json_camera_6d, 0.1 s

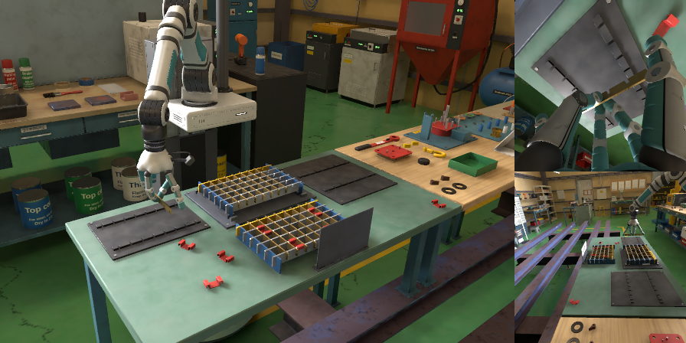R -296 72 1306, -5 91 40, -81 20 -56, 2, tips 0 -8 147, 96 -31 142, 7 8 147, -6 7 149, -99 -32 140. Base. Camera 703, 3 -91 -41
{"arm": {"position": [-0.296, 0.072, 1.306], "rotation": [0.591, 0.353, -0.725, -0.805, 0.201, -0.558], "gripper": 0.002, "thumb": [0.000, -0.008, 0.147], "index": [0.096, -0.031, 0.142], "middle": [0.007, 0.008, 0.147], "ring": [-0.006, 0.007, 0.149], "little": [-0.099, -0.032, 0.140]}, "base": [0.000, 0.000, 0.000]}

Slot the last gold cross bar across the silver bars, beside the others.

{"arm": {"position": [-0.253, 0.056, 1.333], "rotation": [0.591, 0.358, -0.723, -0.805, 0.199, -0.559], "gripper": 0.000, "thumb": [0.000, -0.002, 0.143], "index": [0.096, -0.031, 0.142], "middle": [0.002, 0.004, 0.144], "ring": [-0.001, 0.000, 0.145], "little": [-0.104, -0.034, 0.137]}, "base": [0.000, 0.000, 0.000]}
